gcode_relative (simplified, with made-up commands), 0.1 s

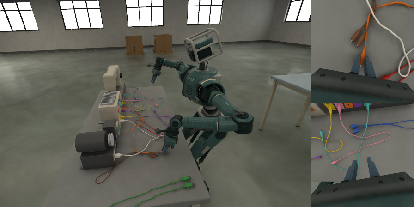R 356 -370 172, 37 7 -93, 17 -99 0, 29. L 375 408 15, 34 -2 -94, -10 -100 -1, 13. Base. Camera 481 1107 672, -9 -89 -45, -99 11 -3

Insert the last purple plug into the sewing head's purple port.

T2 G91 G1 X0.4 Y0.3 Z1.1 A0.0 B0.0 C0.0 S0.0
